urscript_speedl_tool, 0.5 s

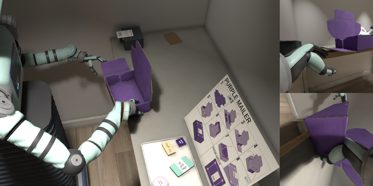R 4 1087 843, 63 77 13, -22 1 98, 7, tips 13 29 104, 17 49 104, 4 49 105. L -213 1114 1140, 51 55 -66, -84 49 -25, 48, tips 13 -9 104, 18 -69 105, 4 -70 105. Base. Camera 1956, 0 75 66, 100 0 0

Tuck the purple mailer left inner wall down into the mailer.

speedl(in_tool([0.000, 0.000, 0.000, 0.00, 0.00, 0.00]), a=5) # right
rq_move(255) # right
set_thumb([0.000, 0.000, 0.000]) # right
set_index([0.000, 0.000, 0.000]) # right
set_middle([0.000, 0.000, 0.000]) # right
speedl(in_tool([0.051, -0.073, -0.038, -0.33, -0.14, 0.60]), a=5) # left
rq_move(103) # left
set_thumb([0.000, 0.000, 0.000]) # left
set_index([0.000, 0.000, 0.000]) # left
set_middle([0.000, 0.000, 0.000]) # left
set_base([0.000, 0.000, 0.000])
